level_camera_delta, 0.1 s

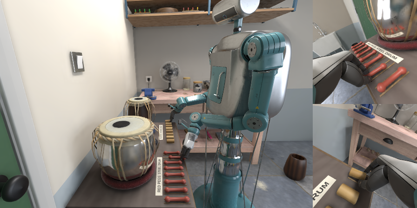R 106 498 1207, -35 93 -10, 3 12 99, 6, tips 16 34 123, 15 67 126, 6 43 70. L 121 496 701, -35 94 1, 16 5 99, 2, tips 15 -32 125, 16 -54 125, 6 -43 73. Base. Camera 526, -1 27 96, 100 3 0

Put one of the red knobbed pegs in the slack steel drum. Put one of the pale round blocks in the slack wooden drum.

R499493497500500500494t501509497i503482494m500500497 L500498497499500500498t501482494i503513495m500500497 B500500500
